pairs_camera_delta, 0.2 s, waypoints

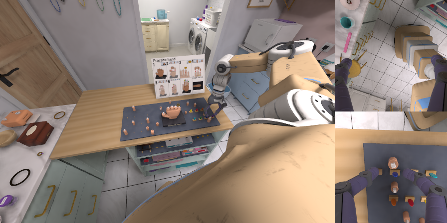R 278 17 708, 3 77 64, -98 13 -11, 39, tips 0 -28 146, 0 27 147. L -416 171 112, 0 67 74, 76 -48 43, 126, tips 0 75 146, 0 -74 147. Base. Head -40 48. Camera 614, 0 -67 -74

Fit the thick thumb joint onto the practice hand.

R: position x=-1 y=+0 z=+0 rotation rx=+0.3 ry=+0.0 rz=+0.0 grip=+1 index index_x=+0 index_y=+0 index_z=+0 | L: position x=+0 y=+0 z=+0 | base forward=+0 left=+0 turn_left=+0.0
